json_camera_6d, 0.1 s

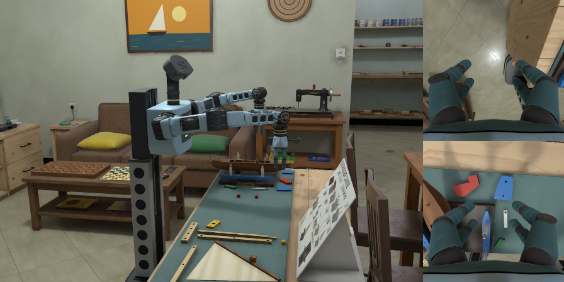R 312 105 2005, 2 97 23, -14 23 -96, 61, tips 19 -39 131, 19 38 131, -19 39 131, -19 -39 131. L 275 -56 2528, 2 97 22, -20 22 -95, 74, tips 19 45 131, 19 -45 131, -19 -45 131, -19 45 131. Base. Camera 687, -2 -97 -23
{"right": {"position": [0.312, 0.105, 2.005], "rotation": [0.990, 0.014, -0.142, -0.141, 0.235, -0.962], "gripper": 0.061, "thumb": [0.019, -0.039, 0.131], "index": [0.019, 0.038, 0.131], "middle": [-0.019, 0.039, 0.131], "ring": [-0.019, -0.039, 0.131]}, "left": {"position": [0.275, -0.056, 2.528], "rotation": [0.980, 0.024, -0.197, -0.197, 0.223, -0.955], "gripper": 0.074, "thumb": [0.019, 0.045, 0.131], "index": [0.019, -0.045, 0.131], "middle": [-0.019, -0.045, 0.131], "ring": [-0.019, 0.045, 0.131]}, "base": [0.000, 0.000, 0.000]}

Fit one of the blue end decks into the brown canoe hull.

{"right": {"position": [0.318, 0.148, 1.985], "rotation": [0.970, 0.034, -0.241, -0.242, 0.229, -0.943], "gripper": 0.062, "thumb": [0.019, -0.039, 0.131], "index": [0.019, 0.039, 0.131], "middle": [-0.019, 0.039, 0.131], "ring": [-0.019, -0.039, 0.131]}, "left": {"position": [0.275, -0.056, 2.528], "rotation": [0.980, 0.024, -0.197, -0.197, 0.224, -0.954], "gripper": 0.074, "thumb": [0.019, 0.045, 0.132], "index": [0.019, -0.045, 0.131], "middle": [-0.019, -0.045, 0.131], "ring": [-0.019, 0.045, 0.131]}, "base": [0.000, 0.000, 0.000]}
